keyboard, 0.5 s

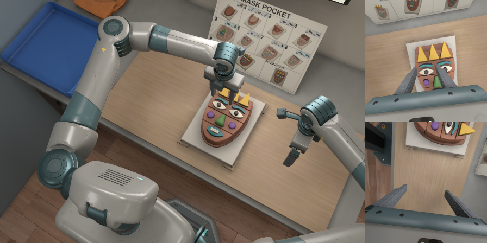R 288 1085 368, 0 100 0, 50 0 87, 128. L 60 1127 579, 0 100 0, 86 0 -52, 62. Base. Camera 1264, -7 92 39, 100 8 0

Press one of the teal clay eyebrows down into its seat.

L> a1 f14 w2
